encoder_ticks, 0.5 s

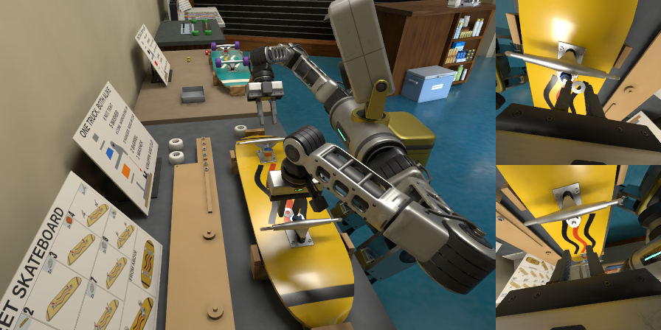R joints 128 59 -99 120 140 -69 144, 319 -100 205, -6 61 -79, -99 -11 0, 29. L joints 143 76 -115 126 -57 92 -32, 310 255 148, 4 -24 -97, 99 11 1, 25. Torso joints 270. Base. Camera 432 802 645, -4 -83 -56, -100 6 -1
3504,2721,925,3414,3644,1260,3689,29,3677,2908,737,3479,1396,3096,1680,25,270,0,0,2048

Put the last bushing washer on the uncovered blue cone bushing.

3505,2721,925,3414,3643,1260,3689,29,3701,2989,763,3519,1420,3153,1684,0,270,0,0,2048
